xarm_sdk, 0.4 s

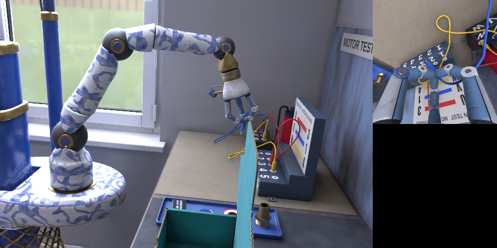R 621 96 162, 36 -4 -93, 81 52 29, 1, tips 0 -7 131, 9 4 133, -9 3 133. Base. Camera 530 -1001 496, -9 95 -31, 99 11 6
arm.set_servo_cartesian([621.2, 95.7, 161.7, 162.8, 12.8, 118.6])
arm.set_gripper_position(9)
arm.move_thumb(0.0, -6.6, 130.7)
arm.move_index(9.4, 3.8, 132.9)
arm.move_middle(-9.0, 3.2, 132.9)
base.move(0.0, 0.0, 0.0)

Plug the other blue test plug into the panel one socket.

arm.set_servo_cartesian([701.4, 109.7, 147.8, 145.2, 5.4, 100.1])
arm.set_gripper_position(0)
arm.move_thumb(0.0, -3.0, 128.6)
arm.move_index(0.7, 0.4, 126.9)
arm.move_middle(0.0, 0.4, 126.2)
base.move(0.1, 0.0, 0.0)
